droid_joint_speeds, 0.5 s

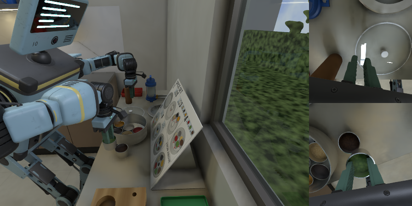R joints 134 34 -100 115 -81 83 -100, 441 -122 103, 0 -1 -100, 0 -100 1, 28. L joints 122 71 -87 127 93 -93 55, 404 322 96, 0 0 -100, -2 -100 0, 15. Torso joints 364. Base. Camera 718 -586 522, -16 88 -46, 99 17 -2

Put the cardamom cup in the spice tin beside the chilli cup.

[-0.03, -0.68, 0.08, -0.67, 0.10, 0.04, 0.01, 0.73, -0.01, 0.00, -0.01, 0.00, -0.01, 0.01, 0.00, 0.86, 0.003, 0.000, 0.000, 0.000]
